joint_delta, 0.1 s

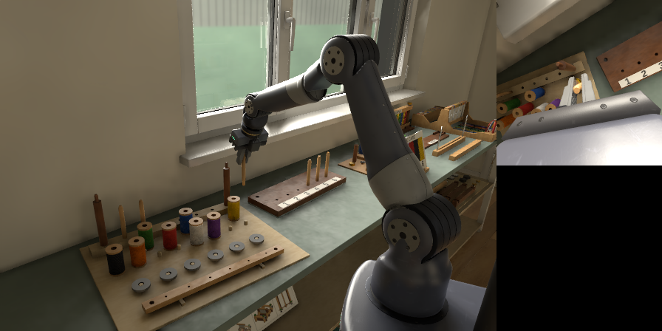R joints 30 41 71 -3 43 7, 588 -310 209, 35 -24 -91, -57 -82 0, 12. Torso joints 455. Base. Camera 120 703 649, 37 -85 -38, -91 -41 1

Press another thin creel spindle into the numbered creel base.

R554502511513486463488 B500500500
